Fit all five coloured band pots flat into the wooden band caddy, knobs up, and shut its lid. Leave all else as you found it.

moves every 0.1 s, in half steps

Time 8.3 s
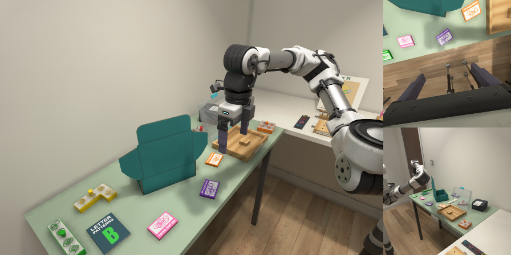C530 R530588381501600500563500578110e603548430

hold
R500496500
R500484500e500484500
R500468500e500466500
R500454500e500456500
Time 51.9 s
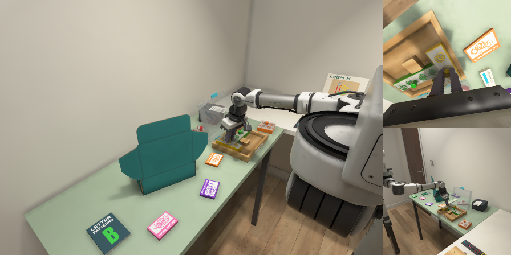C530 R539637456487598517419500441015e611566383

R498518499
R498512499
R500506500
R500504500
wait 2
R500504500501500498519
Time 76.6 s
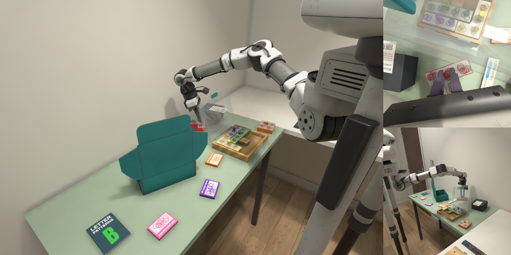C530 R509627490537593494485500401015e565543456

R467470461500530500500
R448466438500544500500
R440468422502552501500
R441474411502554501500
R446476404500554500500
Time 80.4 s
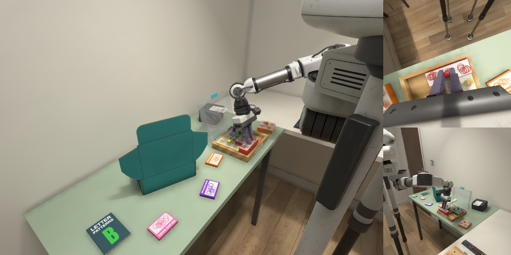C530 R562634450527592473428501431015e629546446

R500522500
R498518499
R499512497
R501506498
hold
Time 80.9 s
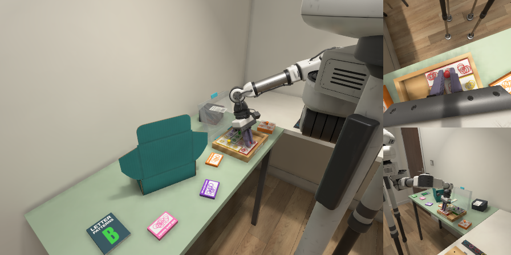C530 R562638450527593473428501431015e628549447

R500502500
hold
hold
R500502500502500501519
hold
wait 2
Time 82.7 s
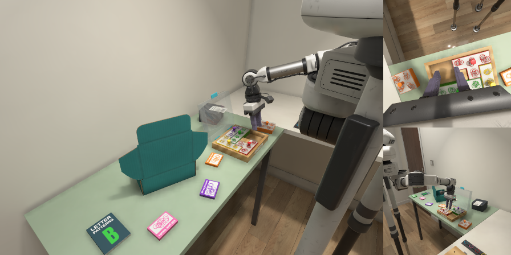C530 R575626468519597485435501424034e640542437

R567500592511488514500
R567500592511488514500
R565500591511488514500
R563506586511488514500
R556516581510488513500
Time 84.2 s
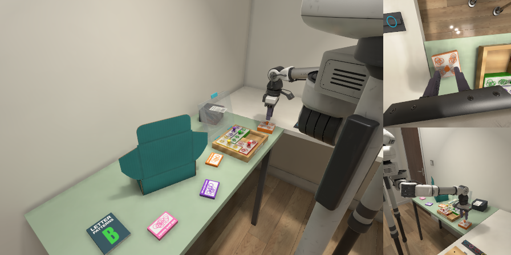C530 R598633503500600500448500414034e650554430

R499540502
R498550504
R499542502
R500528500
R500514500
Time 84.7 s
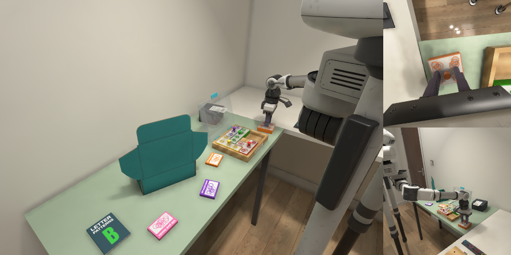C530 R598642503500600500448500414034e649559432

R498510499500500500466
hold
hold
R500510500501500498500
hold
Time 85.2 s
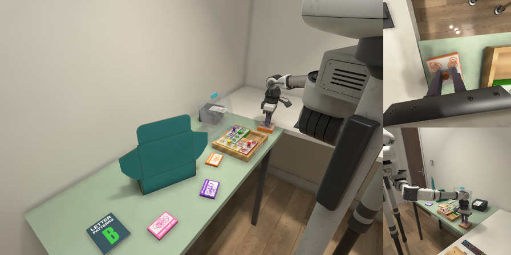C530 R598642503500600500448500414024e649560432

hold
hold
hold
R500508500
R500498500
R500484500
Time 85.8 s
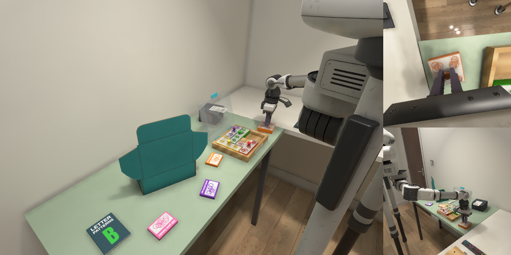C530 R598642503500600500448500414015e649559432

R500458500
R500438500
R500446500
R500464500e502488496
R500482500
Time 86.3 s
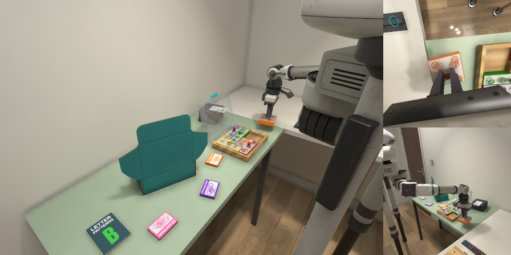C530 R598630503500600500448500414015e650553431

hold
hold
hold
R500488500500502500500
R496476494
R480466476500506500500
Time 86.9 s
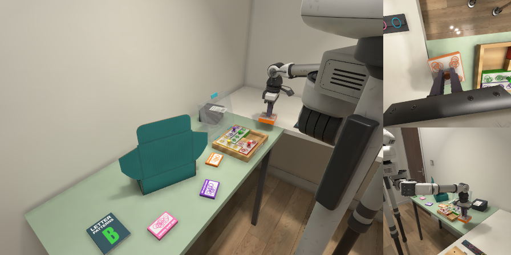C530 R597627503500600500448501415015e650552430

R463464455499508502500
R448470438499508502500
R442480429500510500500
R437484425500510500500
R435486424499510502500
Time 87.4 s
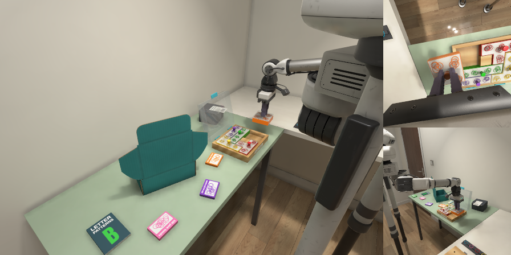C530 R584620486500600501440501420015e651545427

R443496431497510501500
R454512445497508501500
R471538466499506502500
R487556484
R497550497
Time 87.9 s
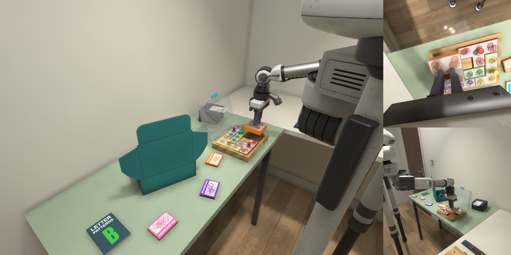C530 R574626473500600500435500424015e650545428

R500532500
R500516500
R500506500
R502502501
hold
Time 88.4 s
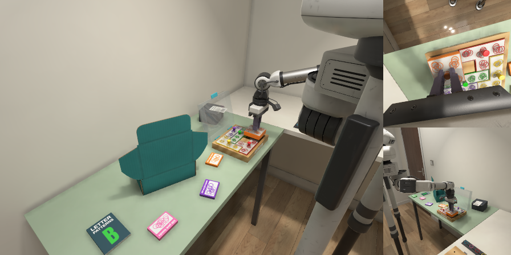C530 R574631473500600500435500424015e650548429

R500500500
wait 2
R497502501501502498500
R497506501
R500508500
R500512500
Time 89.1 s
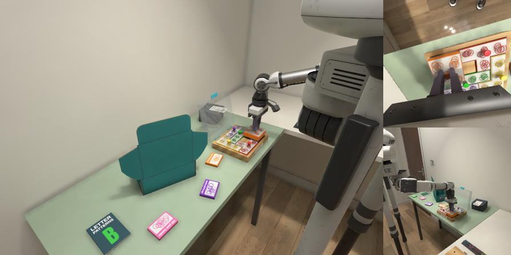C530 R574633473501600500435501424015e649548430

R500514500
R500516500
R500520500
R500522500
R500518500
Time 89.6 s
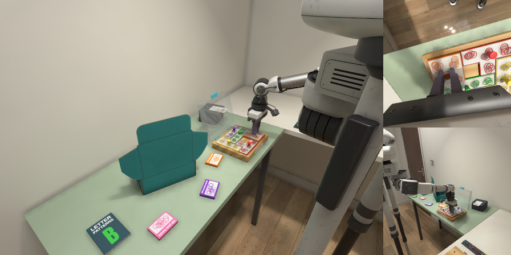C530 R574637473501600500435501424015e649551431

R500512500
R500506500
R500504500
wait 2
R500500500500500500519
hold
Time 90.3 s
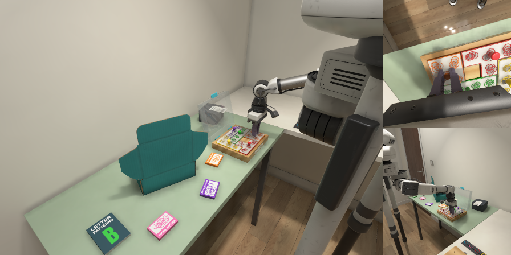C530 R574639473501600500435500424015e649552431

hold
hold
hold
hold
R500498500
R500488500
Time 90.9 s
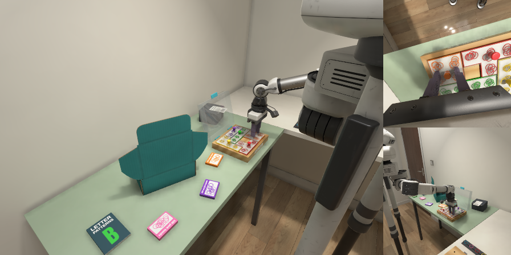C530 R574639473501600500435500424034e649552431

R498472499
R492446503
R483424508
R462418516
R443424525500498500539
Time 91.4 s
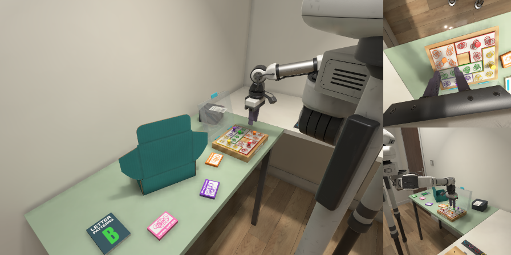C530 R568622476500600500435501424034e646544432

R432430531
R427432532
R427432532
R427432534
R427434534
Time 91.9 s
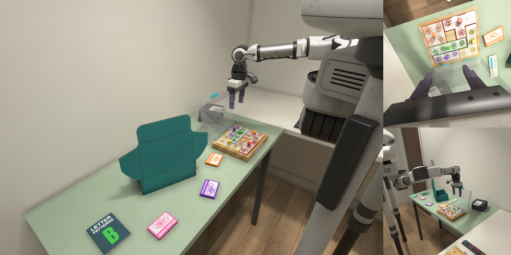C530 R548603484500600500435500424073e630536442

R427434532500498500500
R427434532e429490532
R427436534e429512537
R432448531e434514532
R442464527
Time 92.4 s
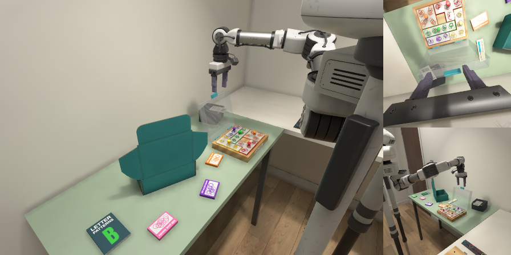C530 R528586492500600500436500423073e611535451

R462488518
R481510509
R494514504
hold
R500502500
R500502500
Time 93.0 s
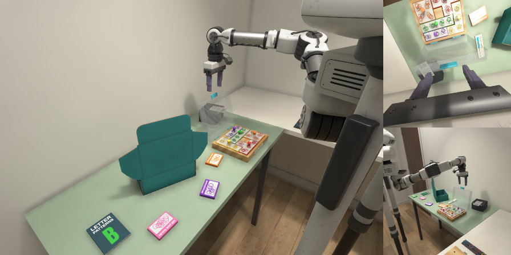C530 R524587494500600500436500423073e605536453

hold
hold
hold
R499506497
R500514496
R501526494
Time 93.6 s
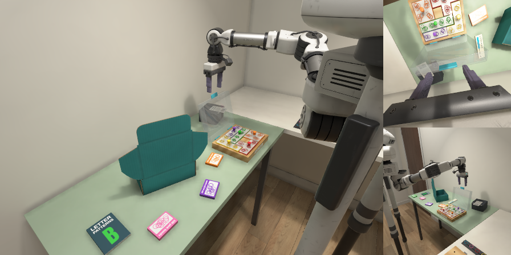C530 R524589494500600500436500423073e606536453

R501534494
R500530496
R499520497
hold
R500502500
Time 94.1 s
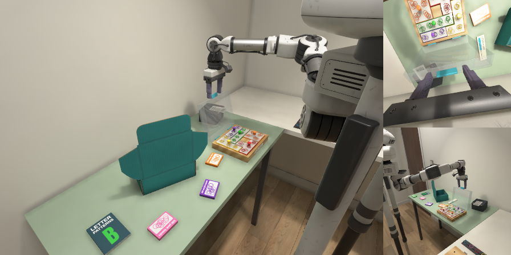C530 R524595493500600500436500423073e607539454

R500500500500500500473
hold
hold
hold
hold
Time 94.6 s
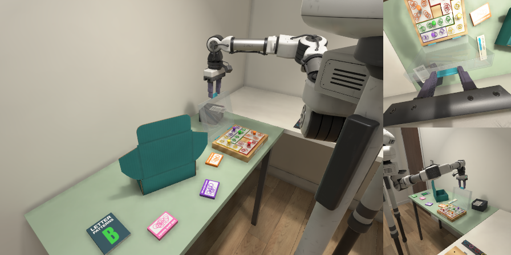C530 R524595493500600500436500423050e607539454

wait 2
R504498495500500500494
R513496490
R525492478
R538490468
R551490457
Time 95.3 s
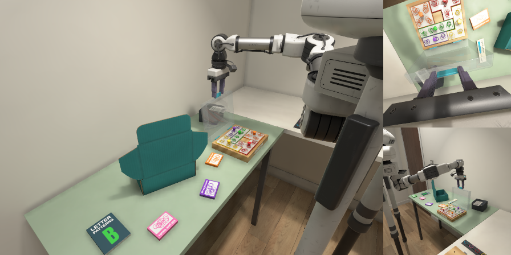C530 R530594489500600500436500423050e613538451

R562494446
R571502437
R575512432
R575524432
R574534434
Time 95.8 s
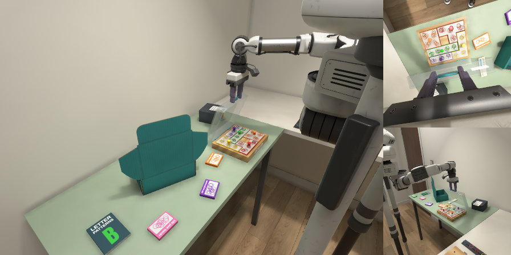C530 R549595473501600501436501423050e634536440

R569546436
R565556441
R559566445
R552574451
R545584456
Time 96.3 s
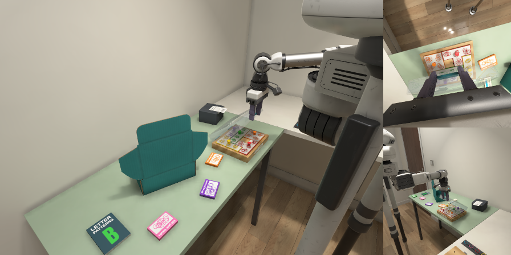C530 R566608460501600501436501423050e652542425

R538590462499498502500
R528590471
R520586478e513548490
R511574485
R506558492
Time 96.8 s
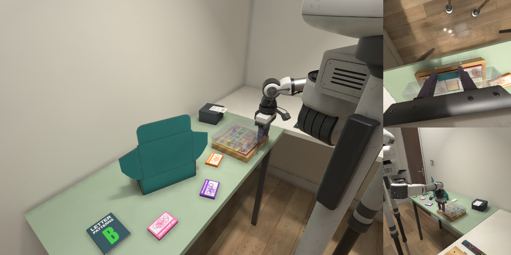C530 R576631451500600501436501424050e659554419

R502540496
R498526499
R497516501
R497510501
R497508501
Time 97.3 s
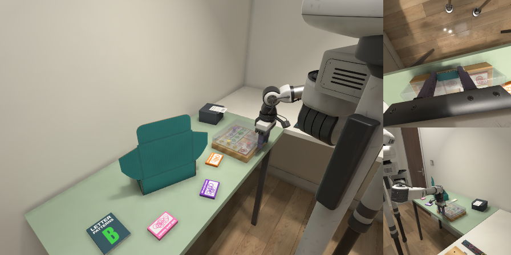C530 R577639450500600501435501424050e659557419

hold
hold
hold
R497504501498498499514
hold
hold
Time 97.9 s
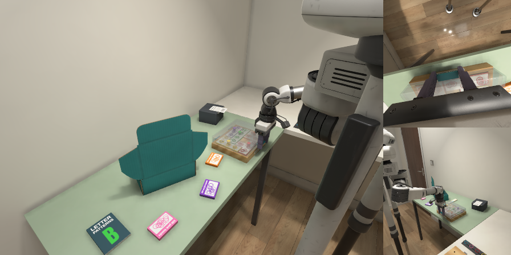C530 R577640450501600500436501424056e659557420

hold
R499500502
hold
R500494500500500500526
R503484499
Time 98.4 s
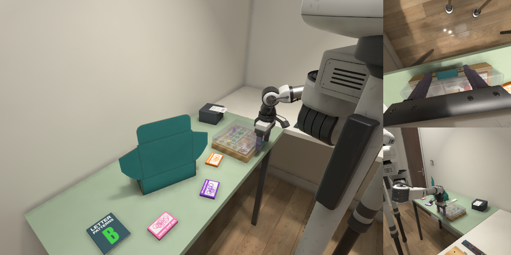C530 R576639450500600500436500423085e658557420

R506464496
R509442493
R509428493
R509424493
R508436492
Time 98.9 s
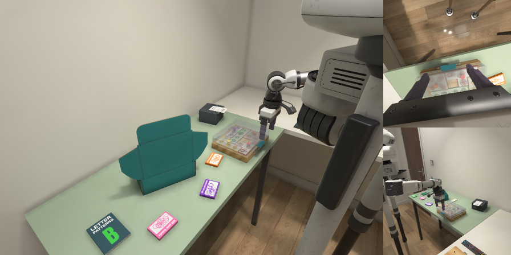C530 R579622449500600500436500423090e660547414

R504456495
R503476499
hold
hold
R500500500
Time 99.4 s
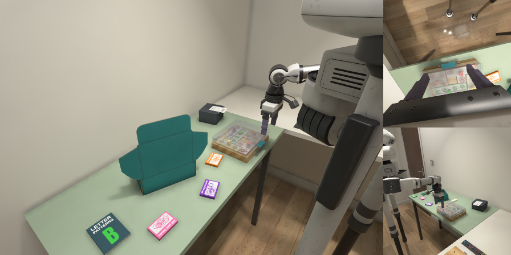C530 R579617448500600500436500423090e661544412

hold
hold
hold
hold
hold
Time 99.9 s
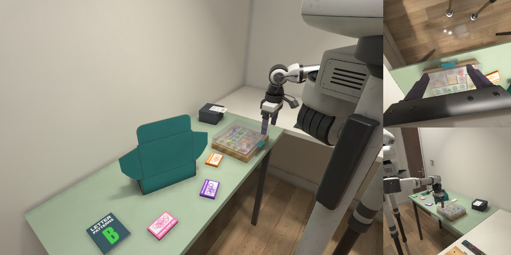C530 R579617448500600500436500423090e661544412

done
